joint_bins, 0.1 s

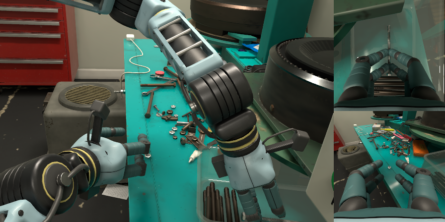R joints 11 28 -73 125 -14 -34 123, 304 137 82, 48 82 -31, 86 -50 0, 26, tips 19 -21 131, 19 21 131, -19 21 131, -19 -21 131. L joints 75 24 -98 97 -133 65 -20, 524 20 30, 45 -12 -88, -24 -97 1, 0, tips 19 5 131, 19 -8 131, -19 -6 130, -19 6 129. Torso joints 683. Camera 293 -324 398, 14 87 -47, 99 -13 6

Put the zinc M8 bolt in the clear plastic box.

128 128 128 128 128 128 128 58 128 128 128 128 128 128 128 128 128 128 128 128 132 130 130 134 132 133 128 1 128 128 128 128 128 128 128 128 128 128 128 128 128
